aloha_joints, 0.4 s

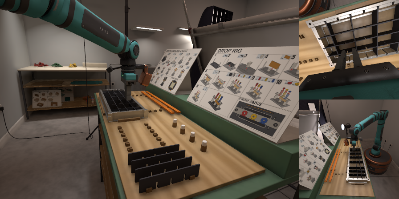R joints -30 7 99 0 74 40, 627 332 91, 0 1 -100, 18 98 1, 20. Camera 314 -360 299, 52 81 -27, 85 -53 5
[-0.528, 0.113, 1.736, 0.006, 1.283, 0.705, 0.18]

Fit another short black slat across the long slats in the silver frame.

[-0.385, 0.004, 1.862, 0.000, 1.270, 0.563, 0.18]
